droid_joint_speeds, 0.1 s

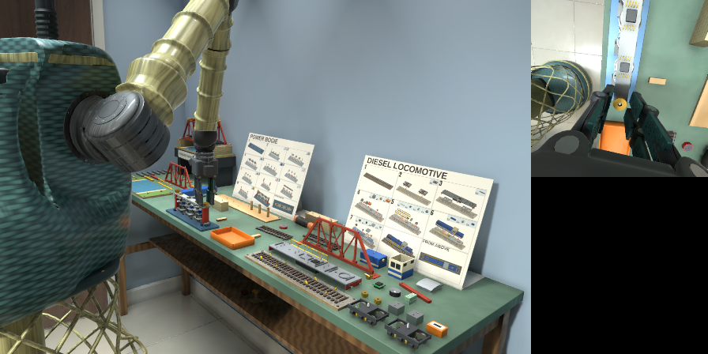R joints 134 -9 28 111 149 27 173, 624 67 106, 0 0 -100, 88 -48 0, 28. Torso joints 673. Base. Camera -486 -906 529, 82 53 -22, 55 -84 3

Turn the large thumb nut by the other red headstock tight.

[0.03, 0.00, 0.01, 0.03, 0.00, 0.00, 0.01, 0.75, 0.000, 0.000, 0.000, 0.00]
